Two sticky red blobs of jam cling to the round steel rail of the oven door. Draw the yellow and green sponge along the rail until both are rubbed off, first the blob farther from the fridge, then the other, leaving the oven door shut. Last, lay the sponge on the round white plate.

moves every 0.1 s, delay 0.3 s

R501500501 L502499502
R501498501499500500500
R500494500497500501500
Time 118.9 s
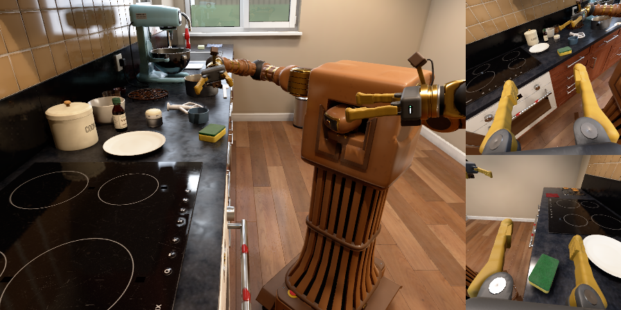C526 R483561505502516401403522502100e534569617 L564549413416522550550496586100e689539392

R499487497493501502500
R497478495488503504500e484498492
R495469493483506506500e484499491
R490462494480509507500e483500490 L503499501
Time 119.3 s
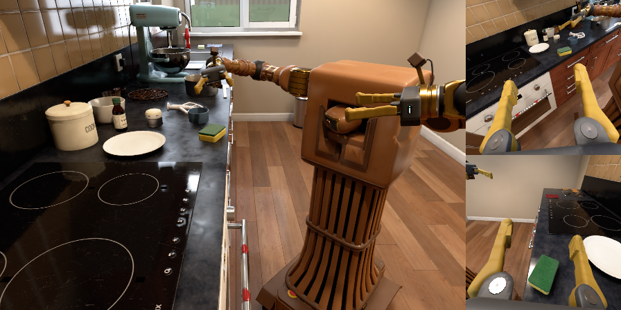C526 R483560505502515401402522502100e534569617 L564549413416522550550496586100e689539392

R485458495478512507500e481503489
R478459498478517505500e482503490
R471464501480521504500e480504488
R465474504484525501500e480504488
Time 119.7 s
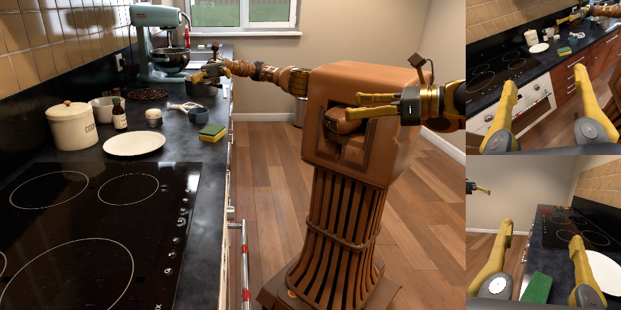C526 R481550502495496400401516505100e533570617 L564549413416522550550496586100e689539392

R462487507491528498500
R461504507499529494500e480506487
R465521506508527491500e480506487
R473539503517523489500e479507486
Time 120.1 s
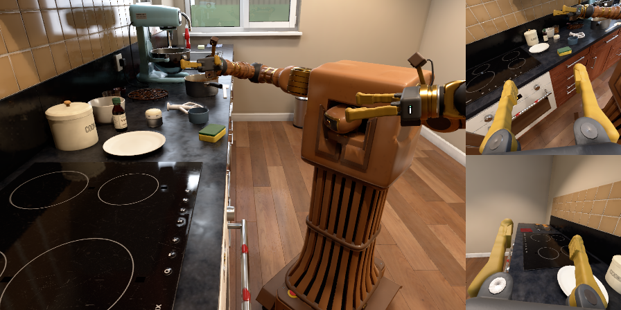C526 R471539502472474407404514525100e531572616 L564549413416522550550496586100e689539392

R485553500526517487500e479506486
R499563497531509487500e479504485
R513567496535502487500e480501487
R525567496536495487500e480498487
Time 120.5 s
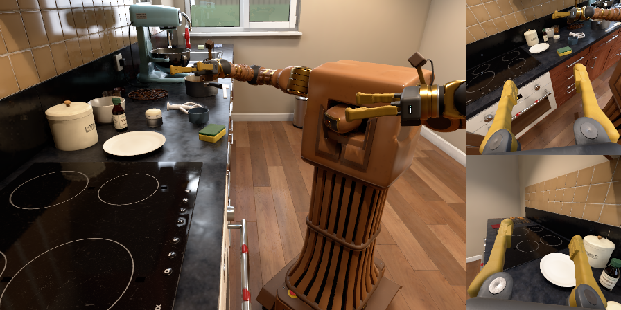C526 R459547503444487418418519553100e529574614 L564549413416522550550496586100e689539392

R534562497535489488500e480495487
R540555499532485489500e481493488
R540545501527483491500e482492489
R537535503522484493500e483492489
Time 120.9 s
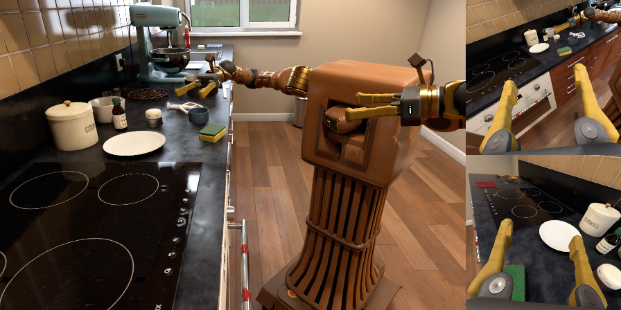C526 R463569501443526422421509561100e526578612 L564549413416522550550496586100e689539392

R530525504516487495500
R521515504511491496500
R512508503
hold
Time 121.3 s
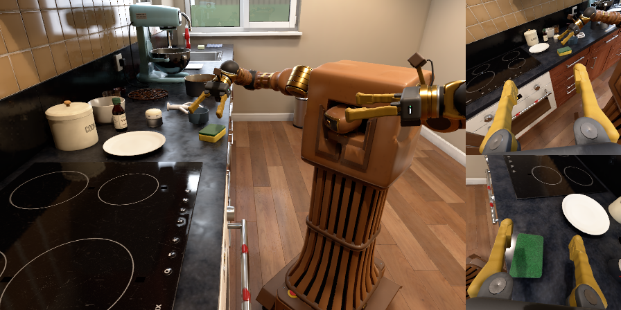C526 R475584501460554426412501548100e524579611 L564549413416522550550496586100e689539392

hold
R501499501500499500500
hold
hold
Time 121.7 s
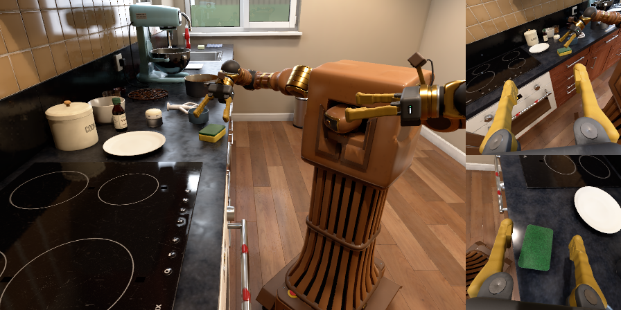C526 R479587501466560428409500542100e524579611 L564549413416522550550496586100e689539392

R501509501
R501520500
R501529500500499500500
R501530500
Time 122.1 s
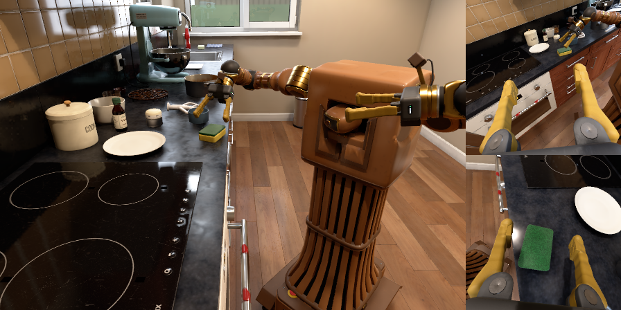C526 R479587501467560428409500542100e524579611 L564549413416522550550496586100e689539392

R501527500
R501521500
R501513501
hold
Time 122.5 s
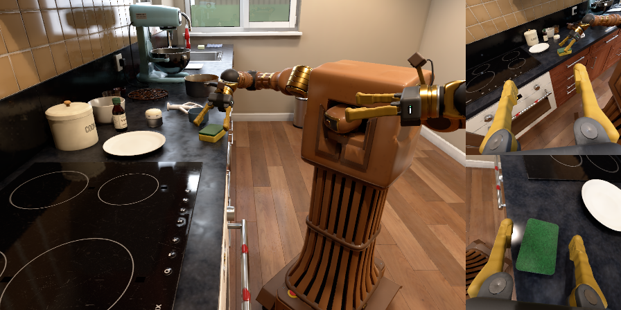C526 R479596500467560427409500541100e526580611 L564549413416522550550496586100e689539392

R501501502
R502500502499500500460
R502499502499500500460
R501499502500500500460
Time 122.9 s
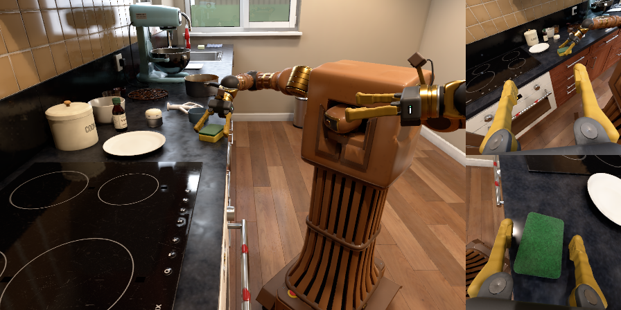C526 R479601500467560427409500541100e527580612 L564549413416522550550496586100e689539392

R501498501500500500460
R501499501500500500490
R501499501500500499490
R501499502500500500490
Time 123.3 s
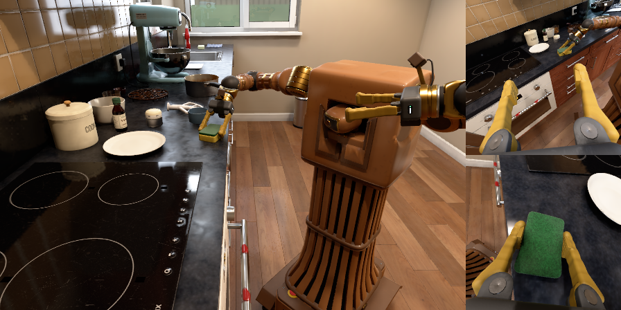C526 R479601500467560427409500541053e527580612 L564549413416522550550496586100e689539392

R501499502500500500490
hold
hold
hold
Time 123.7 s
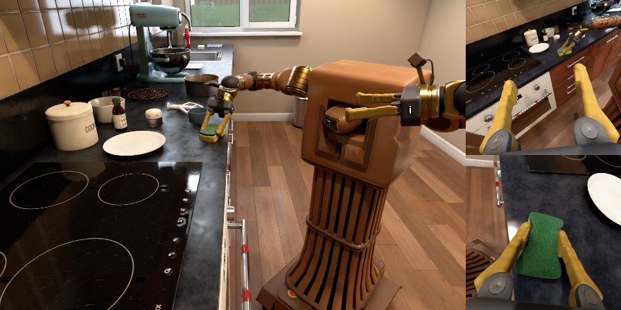C526 R479601500467560427409500541043e527580612 L564549413416522550550496586100e689539392

hold
R500487501
R501474498
R505461488
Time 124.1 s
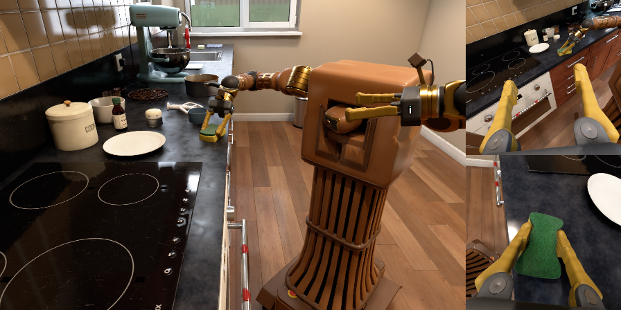C526 R479601500467560427409500541039e527580612 L564549413416522550550496586100e689539392

R510458475500501500500
R515467460500502500500
R518480448500504500500
R521491441499504500500
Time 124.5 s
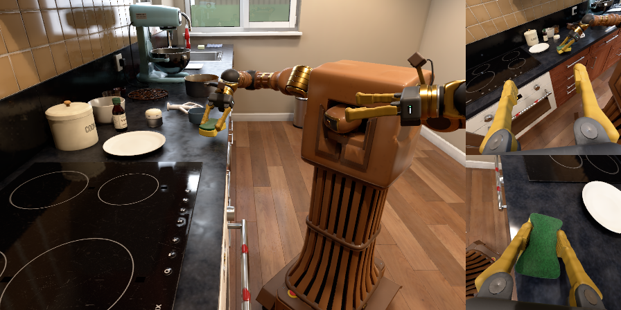C526 R480593498467560427409500541039e524579611 L564549413416522550550496586100e689539392

R525497438499504500500
R530499439499504500500
R535500442499504500500
R540500446499504500500e470459414
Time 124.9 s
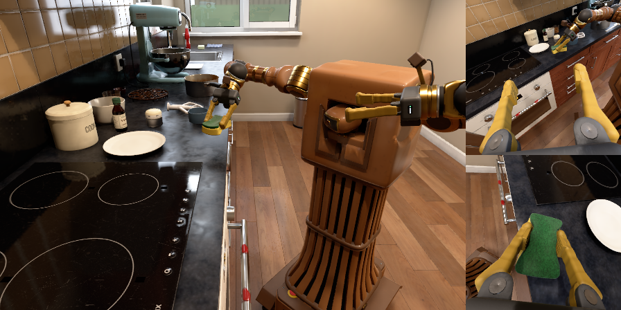C526 R486586478464561429411500546039e505561594 L564549413416522550550496586100e689539392

R545502449499503500500
R548506452499503500500
R548511454499504500500
R542521454499504500500
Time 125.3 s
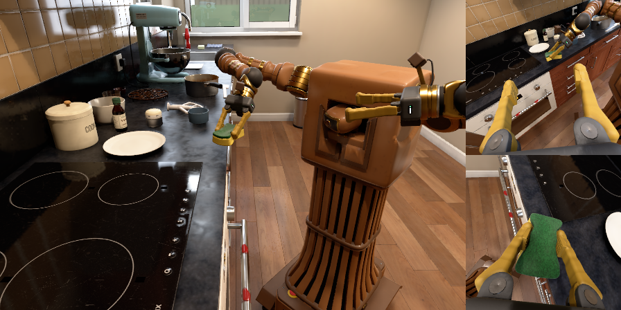C526 R495586461461560431413500549039e497549576 L564549413416522550550496586100e689539392

R535530454500504500500
R523539454500504500500
R514545456500504500500
R506550457499504500500
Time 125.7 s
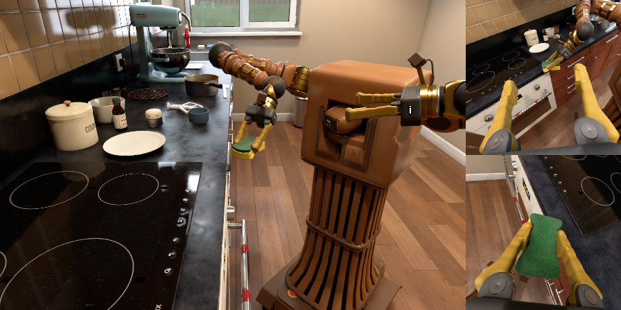C526 R509591445457560432415500553039e493540548 L564549413416522550550496586100e689539392

R502552459499503500500
R499554460500503500500
R497553461500502500500
R495553462
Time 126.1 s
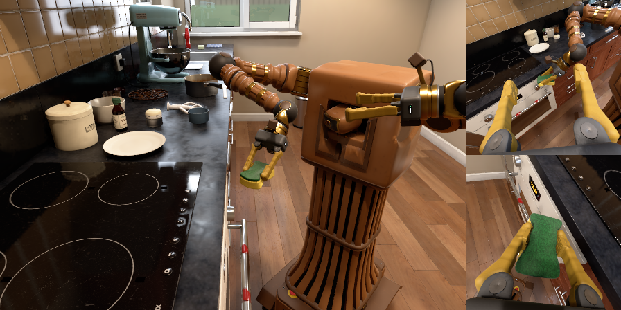C526 R513606430454560435418500557039e494545523 L564549413416522550550496586100e689539392

R492552464
R489548469
R486542474
R486534480
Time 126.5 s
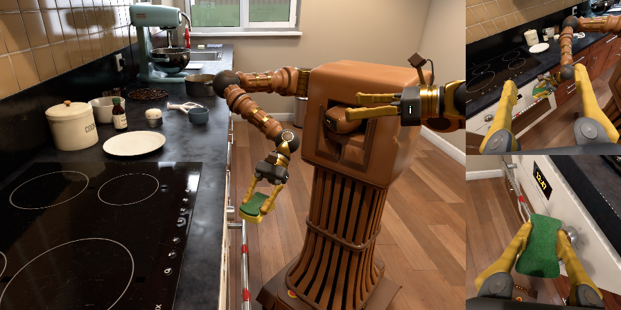C526 R512626414453560436420500559039e498560506 L564549413416522550550496586100e689539392

R487527485
R491517492
R494508497
hold
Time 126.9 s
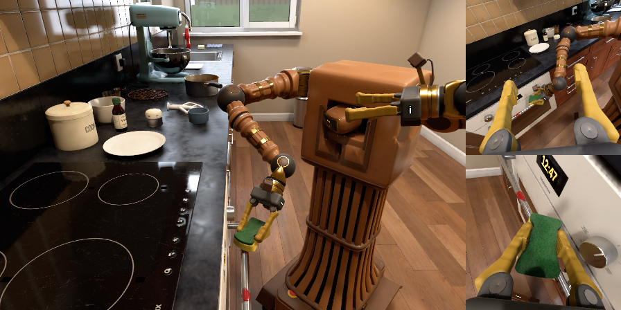C526 R508638406453560436420501559039e501569501 L564549413416522550550496586100e689539392

hold
hold
hold
hold
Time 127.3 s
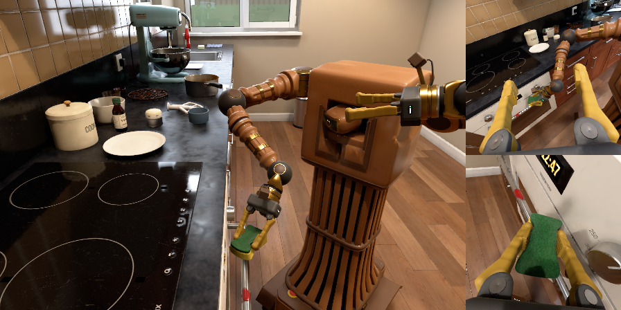C526 R506640405453560435419500559039e502570500 L564549413416522550550496586100e689539392

hold
R502499503
hold
hold
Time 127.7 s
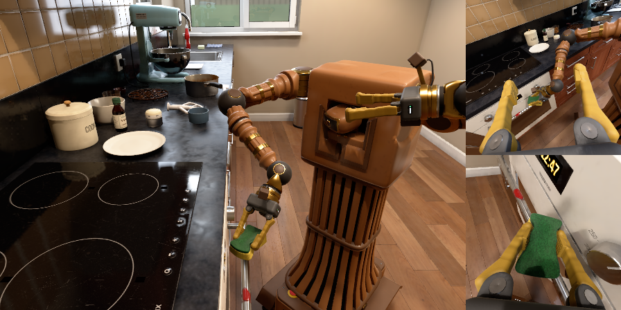C526 R506640405453560435419500559039e502570500 L564549413416522550550496586100e689539392

hold
hold
R499502507
R498506513
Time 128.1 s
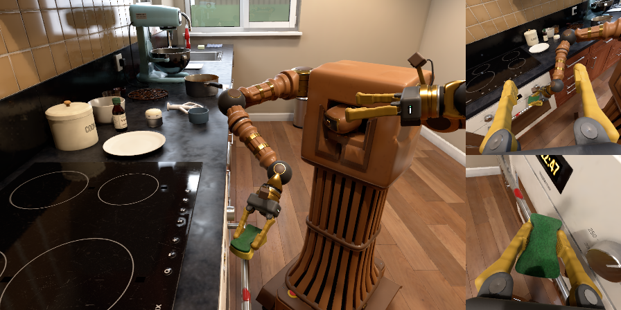C526 R506640405453560435419500559039e502570500 L564549413416522550550496586100e689539392

R498508519
R499508518
R500508507
R501508494
